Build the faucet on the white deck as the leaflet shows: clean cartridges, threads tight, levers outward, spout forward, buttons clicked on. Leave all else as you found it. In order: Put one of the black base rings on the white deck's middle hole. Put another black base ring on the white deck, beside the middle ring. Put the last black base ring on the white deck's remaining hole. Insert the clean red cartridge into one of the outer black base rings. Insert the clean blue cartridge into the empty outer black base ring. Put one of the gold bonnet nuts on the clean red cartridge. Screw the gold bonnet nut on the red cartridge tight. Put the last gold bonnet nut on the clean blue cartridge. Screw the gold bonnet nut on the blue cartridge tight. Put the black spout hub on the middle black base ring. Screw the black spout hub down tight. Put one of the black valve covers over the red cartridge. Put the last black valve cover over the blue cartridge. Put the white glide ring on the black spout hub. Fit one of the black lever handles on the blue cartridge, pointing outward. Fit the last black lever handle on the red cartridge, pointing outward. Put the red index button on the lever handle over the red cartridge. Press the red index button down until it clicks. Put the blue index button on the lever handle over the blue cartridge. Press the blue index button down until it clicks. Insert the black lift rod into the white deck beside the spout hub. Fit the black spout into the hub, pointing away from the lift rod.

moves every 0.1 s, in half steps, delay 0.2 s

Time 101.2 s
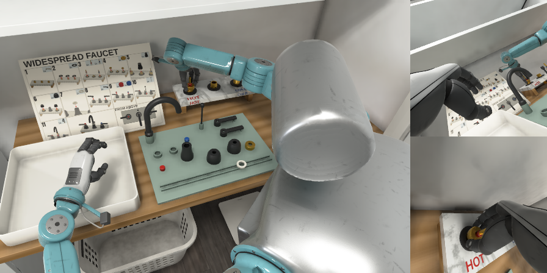C543 R484653487500600501546499589029t516524624i522567625m504569625e541613441 L431639378516551584508584447040t515481624i521425625m504426625e453652263

R500500497500408500500t499498500i500502500m500503500e595506544
R501500496499392501500t499495500i499505500m500504500
R501500496499388501500t498496500
R500500497500388500500
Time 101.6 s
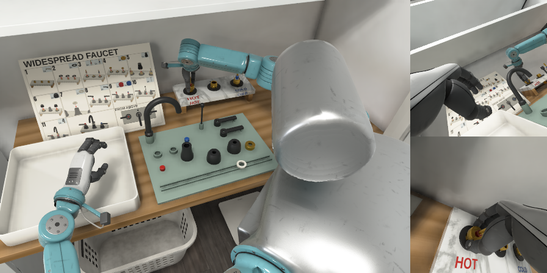C543 R485653487500600500497500600034t517522625i522570626m504572625e554614447 L431639378516551584508584447040t515481624i521425625m504426625e453652263

R501498499500390500500
R503498500499392501500e545500506
R503498500499396501500
R501498501500400503500
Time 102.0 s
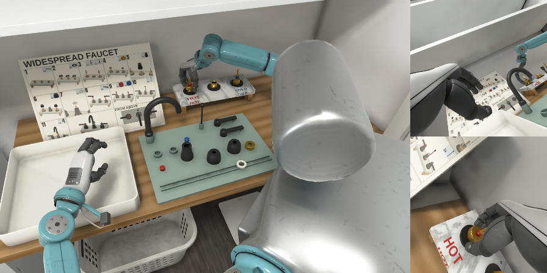C543 R485653486501600500426501568040t515519625i521574626m504574625e571616452 L431639378516551584508584447040t515481624i521425625m504426625e453652263

R500500503499400501500
R500500503499408501500
R500498500501422501500
R500500500501436501500
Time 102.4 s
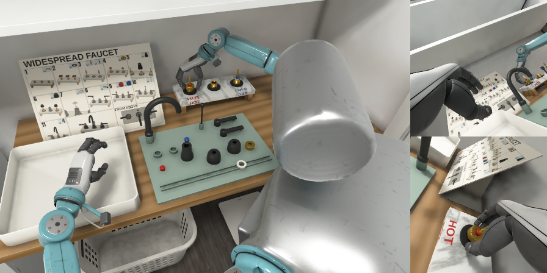C543 R486653487501600500400501502040t515519625i521574626m504574625e570616452 L431639378516552584508584447040t515481624i521425625m504426625e453652263

R500500500500458500500
R500500500501482499500
R503500500501496499500
hold
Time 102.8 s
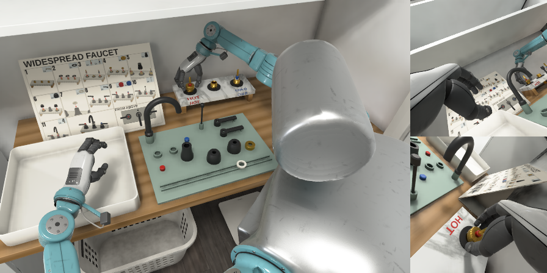C543 R485653486500600499407499464040t515519625i521574626m504574625e555613448 L431639378516552584508584447040t515481624i521425625m504426625e453652263

Rt500503500i500498500m500498500
Rt500507500i500495500m500495500
Ri500495500m500495500
Rt500505500i500494500m500495500
